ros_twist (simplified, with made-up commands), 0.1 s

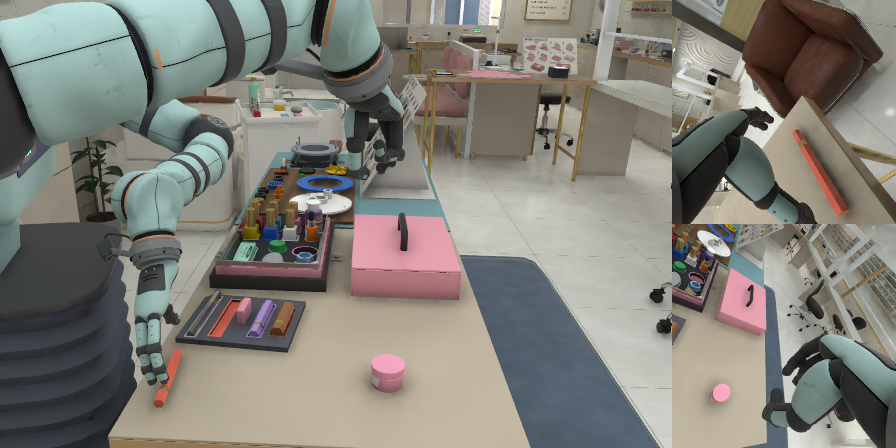R 500 -299 292, 0 0 -100, 76 65 0, 11, tips 14 23 90, 15 56 92, 5 37 62. L 264 -202 42, 24 -4 -97, 12 99 -1, 81, tips 13 29 91, 18 -108 91, 3 -109 92. Base. Camera 331 -881 466, 20 91 -35, 98 -21 2

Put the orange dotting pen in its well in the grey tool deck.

right_twist: {linear: {x: 0.000, y: 0.000, z: 0.000}, angular: {x: 0.00, y: 0.00, z: 0.00}}
right_gripper: {position: 0.010}
right_thumb: {thumb_x: 0.000, thumb_y: 0.000, thumb_z: 0.000}
right_index: {index_x: 0.000, index_y: 0.000, index_z: 0.000}
right_middle: {middle_x: 0.000, middle_y: 0.000, middle_z: 0.000}
left_twist: {linear: {x: -0.005, y: 0.000, z: -0.015}, angular: {x: 0.00, y: 0.00, z: 0.00}}
left_gripper: {position: 0.081}
left_thumb: {thumb_x: 0.000, thumb_y: 0.000, thumb_z: 0.000}
left_index: {index_x: 0.000, index_y: 0.000, index_z: 0.000}
left_middle: {middle_x: 0.000, middle_y: 0.000, middle_z: 0.000}
cmd_vel: {linear: {x: 0.000, y: 0.000}, angular: {z: 0.00}}
